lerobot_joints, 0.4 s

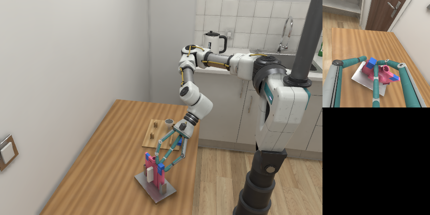R joints 86 39 -98 135 -144 57 -23, 437 79 161, 51 55 -66, 71 -70 -3, 23, tips 0 -41 201, 8 3 199, -4 1 200. Torso joints 429. Base. Camera 332 835 894, 11 -85 -52, -99 -13 0
{"j1.pos": 86.0, "j2.pos": 39.4, "j3.pos": -98.4, "j4.pos": 134.8, "j5.pos": -143.6, "j6.pos": 56.6, "j7.pos": -23.0, "grip.pos": 13, "thumb_x.pos": 0.0, "thumb_y.pos": -41.3, "thumb_z.pos": 201.0, "index_x.pos": 8.2, "index_y.pos": 3.5, "index_z.pos": 199.2, "middle_x.pos": -3.6, "middle_y.pos": 1.4, "middle_z.pos": 200.1, "t1.pos": 428.8, "forward.pos": 0.0, "left.pos": 0.0, "turn_left.pos": 0.0}

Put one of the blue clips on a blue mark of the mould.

{"j1.pos": 85.9, "j2.pos": 39.4, "j3.pos": -98.4, "j4.pos": 134.8, "j5.pos": -143.7, "j6.pos": 56.6, "j7.pos": -23.0, "grip.pos": 17, "thumb_x.pos": 0.0, "thumb_y.pos": -41.2, "thumb_z.pos": 201.1, "index_x.pos": 7.8, "index_y.pos": 3.3, "index_z.pos": 199.1, "middle_x.pos": -13.7, "middle_y.pos": 4.9, "middle_z.pos": 197.6, "t1.pos": 428.8, "forward.pos": 0.1, "left.pos": 0.1, "turn_left.pos": 0.0}
